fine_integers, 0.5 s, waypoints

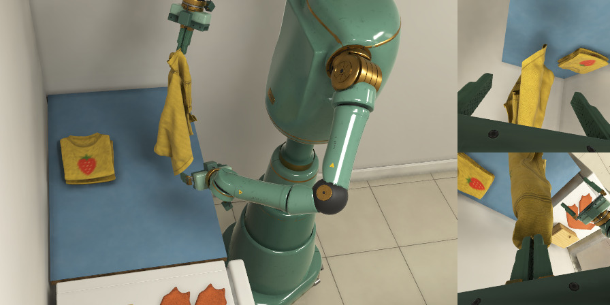R 421 -65 583, 27 37 -89, -80 60 1, 3. L 384 158 288, 14 -77 -62, 98 18 1, 110. Base. Camera 676 1267 1620, -22 -65 -73, -97 21 10
42115,-6469,58312,-12061,24234,2993,323,38406,15764,28761,15051,17964,-7248,11000,0,0,0

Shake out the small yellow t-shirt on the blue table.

43645,-6160,58273,-8412,25700,2059,0,34566,15184,32181,12884,18886,-6327,11000,18,-20,-3
